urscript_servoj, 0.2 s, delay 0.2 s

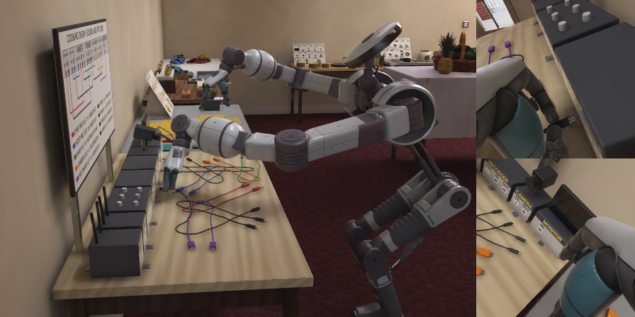R joints 125 67 -70 100 -94 73 -169, 783 -379 232, 0 -1 -100, 93 38 0, 83, tips 21 -14 152, 22 125 154, 8 54 93. L joints 114 21 -74 61 37 -107 128, 989 220 33, 25 1 -97, 3 -100 0, 0, tips 26 -43 133, 28 -68 136, 9 -56 78. Torso joints 292. Base. Camera 874 1960 702, -8 -95 -30, -100 9 0
servoj([2.1794, 1.1685, -1.2211, 1.7408, -1.6448, 1.2733, -2.9505]) # right
rq_move(77) # right
set_thumb([0.021, -0.014, 0.152]) # right
set_index([0.022, 0.125, 0.154]) # right
set_middle([0.008, 0.054, 0.093]) # right
servoj([1.9904, 0.3621, -1.3000, 1.0702, 0.6425, -1.8687, 2.2256]) # left
rq_move(255) # left
set_thumb([0.026, -0.043, 0.133]) # left
set_index([0.028, -0.068, 0.136]) # left
set_middle([0.009, -0.056, 0.078]) # left
set_torso([0.292])
set_base([0.000, 0.000, 0.0000])

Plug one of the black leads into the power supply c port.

set_index([0.022, 0.130, 0.153]) # right
set_middle([0.008, 0.055, 0.093]) # right
servoj([1.9920, 0.3557, -1.2971, 1.0489, 0.6381, -1.8464, 2.2127]) # left
set_thumb([0.027, -0.051, 0.128]) # left
set_index([0.029, -0.059, 0.130]) # left
